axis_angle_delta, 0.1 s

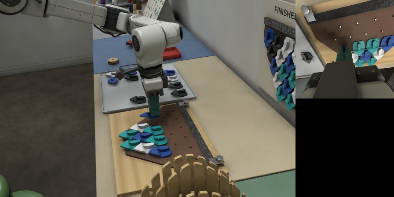R 742 -185 862, 0 0 -100, -1 -100 0, 6. Base. Camera 627 -957 1334, 11 87 -48, 98 -18 -10

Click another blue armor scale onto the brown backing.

position: 0.0 -0.1 -1.5; rotation: 0.73 -0.11 -0.67 0.1; gripper: 0.0
base: 0.0 0.0 0.0
